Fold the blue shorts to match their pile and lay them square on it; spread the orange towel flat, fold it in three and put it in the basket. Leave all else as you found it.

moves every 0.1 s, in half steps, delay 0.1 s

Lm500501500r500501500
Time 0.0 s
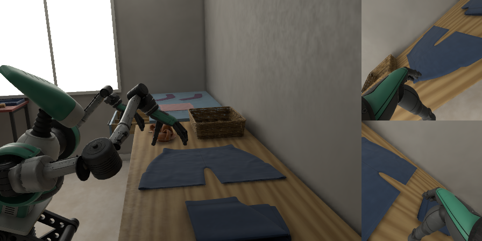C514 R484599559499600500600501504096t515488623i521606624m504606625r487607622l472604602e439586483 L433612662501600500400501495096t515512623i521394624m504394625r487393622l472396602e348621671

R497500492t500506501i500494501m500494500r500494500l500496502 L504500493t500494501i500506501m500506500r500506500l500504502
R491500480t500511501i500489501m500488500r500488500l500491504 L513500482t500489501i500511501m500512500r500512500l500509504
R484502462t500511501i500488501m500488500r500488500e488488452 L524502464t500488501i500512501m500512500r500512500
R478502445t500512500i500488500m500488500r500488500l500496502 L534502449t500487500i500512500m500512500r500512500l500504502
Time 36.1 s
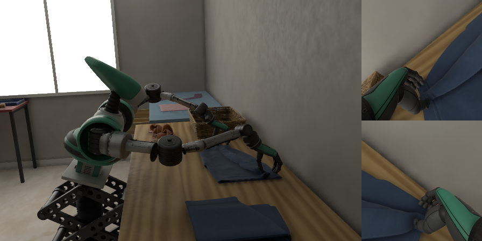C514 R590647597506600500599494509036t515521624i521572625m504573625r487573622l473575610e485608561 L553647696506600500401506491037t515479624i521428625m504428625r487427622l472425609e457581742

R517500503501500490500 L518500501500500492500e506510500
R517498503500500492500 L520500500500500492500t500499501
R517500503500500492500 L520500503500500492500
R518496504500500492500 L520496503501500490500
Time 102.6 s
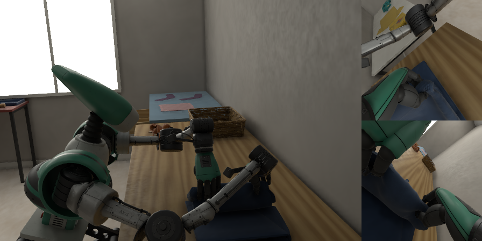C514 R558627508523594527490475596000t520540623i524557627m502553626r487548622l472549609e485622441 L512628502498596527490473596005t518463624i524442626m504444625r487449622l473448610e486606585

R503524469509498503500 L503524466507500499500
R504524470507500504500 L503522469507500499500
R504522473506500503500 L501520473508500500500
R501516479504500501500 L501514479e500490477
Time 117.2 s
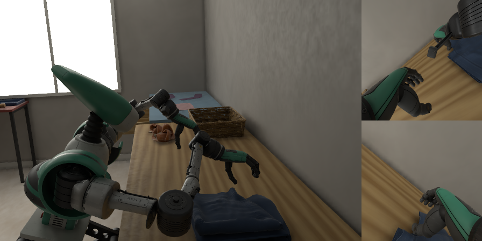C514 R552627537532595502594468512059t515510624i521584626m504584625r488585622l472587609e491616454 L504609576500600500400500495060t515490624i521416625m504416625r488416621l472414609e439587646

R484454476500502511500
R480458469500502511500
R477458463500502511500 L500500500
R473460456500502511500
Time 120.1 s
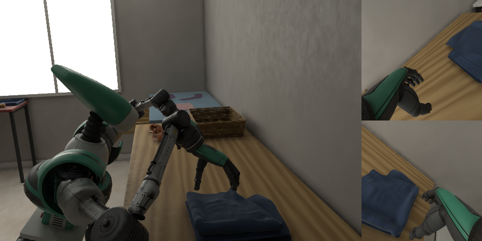C514 R521609477500600500600500507096t515491624i521602625m504604625r488601622l472601604e464604410 L504610576500600500400500495060t515490624i521416625m504416625r488416621l472414609e439587646

R523554514500496500500
R518556510500496500500
R511556506
R507558501500498500500e483510489
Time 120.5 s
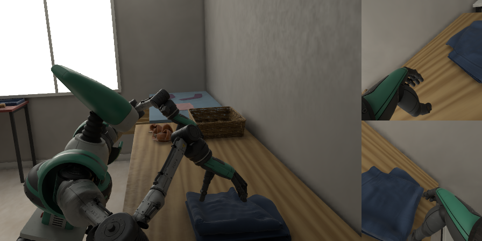C514 R526620480499600500600501510096t515488623i521606624m504606625r487607622l472604602e463608410 L504610576500600500400500495060t515490624i521416625m504416625r488416621l472414609e439587646

R504554501
R503548500
R500540500
R500530500
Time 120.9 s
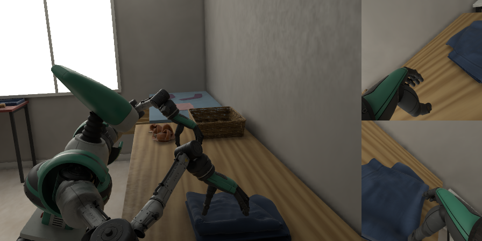C514 R527631480499600500599501510096t515488623i521606624m504606625r487607622l472604602e460610408 L504610576500600500400500495060t515490624i521416625m504416625r488416621l472414609e439587646

hold
R500504500
hold
hold
hold
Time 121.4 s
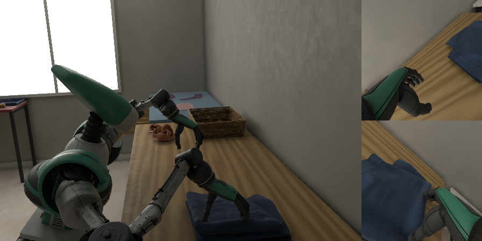C514 R527634480499600500599501510096t515487623i521606624m504606625r487607622l472604602e460611408 L504610576500600500400500495060t515490624i521416625m504416625r488416621l472414609e439587646

R500500500
R500506500
R500510500
R497512500
R499512499
R500512500
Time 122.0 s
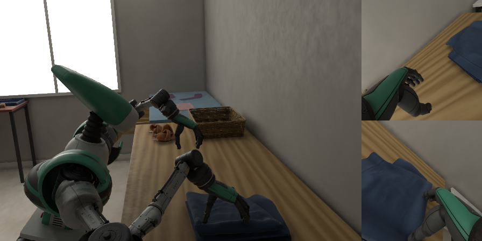C514 R527636480499600500599501510096t515487623i521606624m504606625r487607622l472604602e459612407 L504610576500600500400500495060t515490624i521416625m504416625r488416621l472414609e439587646

R500512500
R500512500
R500512500t501501500
R500512500
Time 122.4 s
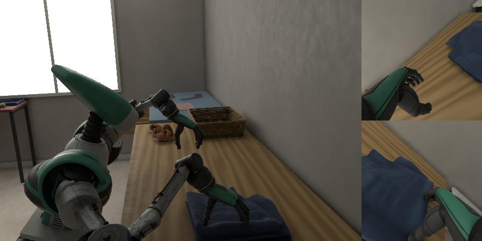C514 R527639480499600500599501510096t515487623i521606624m504606625r487607622l472604602e459612407 L504610576500600500400500495060t515490624i521416625m504416625r488416621l472414609e439587646

R499512501
R499512499
R499512499
R500512500
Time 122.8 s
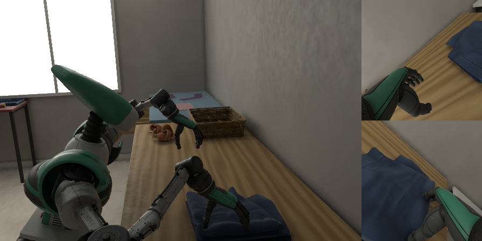C514 R527641480499600500599501510096t515488623i521606624m504607625r487607622l472604602e458613407 L504609576500600500400500495060t515490624i521416625m504416625r488416621l472414609e439587646

R500500500
Rm501499500
Rt500502500
hold
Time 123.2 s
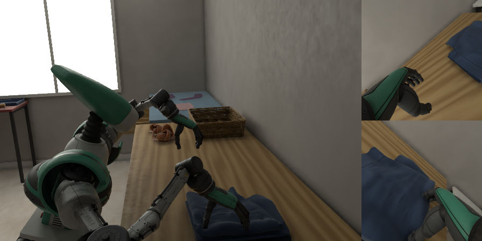C514 R527640480499600500599501510096t515488623i521606624m504607625r487607622l472604602e458613407 L504610576500600500400500495060t515490624i521416625m504416625r488416621l472414609e439587646

Rt500503500i500499500
Rt501503501
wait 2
Rt500503501
Ri500499500
Rt500502500i500498500
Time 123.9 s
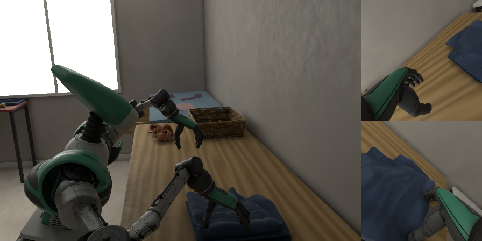C514 R527641480499600500599501510096t516490623i521605624m504606625r487607622l472604602e458613407 L504609576500600500400500495060t515490624i521416625m504416625r488416621l472414609e439587646

Ri499496501
Ri499495502
Ri500494502
R500498500t500502501i500494502m500500501
R499490501i500495502
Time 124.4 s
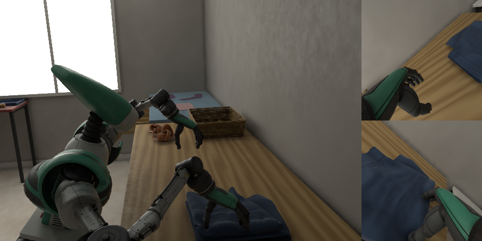C514 R527640480499600500599501510096t515491623i521600626m504606625r487607622l472604602e458613407 L504609576500600500400500495060t515490624i521416625m504416625r488416621l472414609e439587646

R499480501i500495501
R500470500t500501500
R500462500t500499500i500502499m500500499
R500460500t500496500i500509498
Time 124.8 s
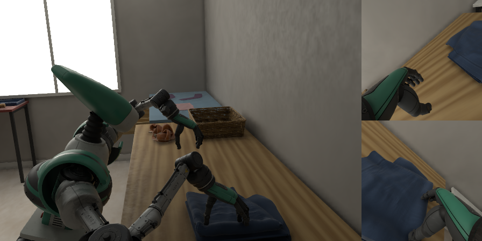C514 R527635480499600500599501510094t516492623i521596626m504606626r487607622l472604602e460612408 L504610576500600500400500495060t515490624i521416625m504416625r488416621l472414609e439587646

R499462501i500510498
R499470501t500497499
R500480500t500499500
hold
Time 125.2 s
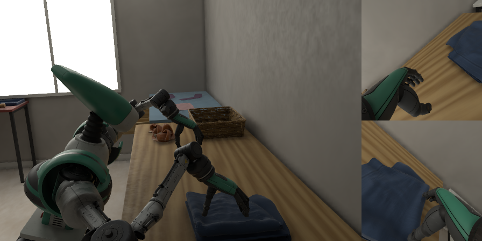C514 R527629480499600500599501510096t516488623i521605625m504606625r487607622l472604602e461610409 L504609576500600500400500495060t515490624i521416625m504416625r488416621l472414609e439587646

hold
hold
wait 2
R496488499t500502501i500498501m500497501r500498500l500498501
R491476497t500507501i500492501m500492500r500492500l500494503
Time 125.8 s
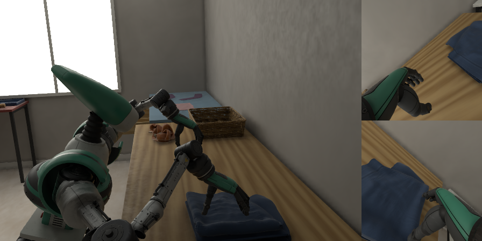C514 R527628480499600500599501510096t515488623i521604625m504606625r487606622l472603603e462610409 L504610576500600500400500495060t515490624i521416625m504416625r488416621l472414609e439587646

R486462494500502497500t500511501i500488501m500488500r500489500l500492504
R482452493t500513501i500489500m500489500r500490499
R479442493500502500500i500491499m500488500r500489500l500495502
R477438495i500492500m500490500r500490500l500492503
